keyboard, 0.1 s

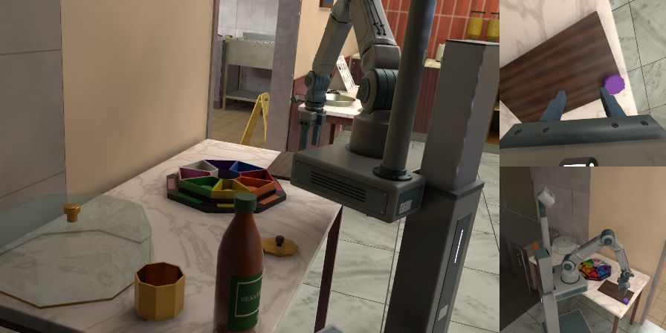R 253 461 1740, 0 100 -1, 61 1 79, 60. Base. Camera 541, 3 31 95, 100 -8 0

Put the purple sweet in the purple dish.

> d13 f7 w13
